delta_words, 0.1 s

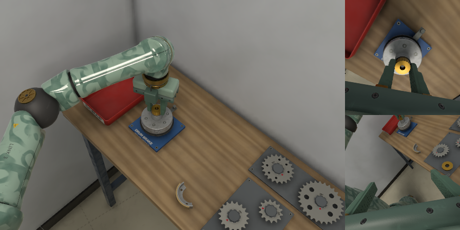R 99 592 54, -35 62 71, 93 29 21, 110. L -23 752 555, 1 100 -1, 94 -1 -33, 29. Camera 1673, 2 82 58, 100 -3 0

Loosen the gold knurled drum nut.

R right 0 L away 2 ccw 28 close 29
